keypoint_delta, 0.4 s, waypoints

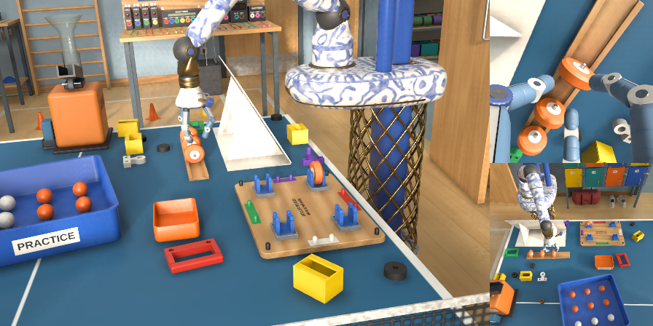R -173 474 1421, 1 100 0, -98 1 -20, 45, tips 0 -30 147, 27 15 147, -26 15 147. Base. Camera 566, -2 37 93, 100 5 0

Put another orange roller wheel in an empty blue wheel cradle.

R502504494504500502495500501i500500500m500500500 B500500500
